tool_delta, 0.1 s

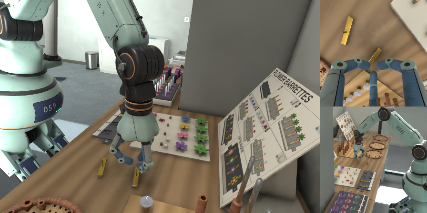R -31 335 386, 1 100 -1, 100 -1 2, 18, tips 0 -17 133, 14 8 132, -15 9 132. Base. Camera 383, 3 41 91, 100 -8 0

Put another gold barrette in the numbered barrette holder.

R500500502500500500499t500500500i500500500m500500500
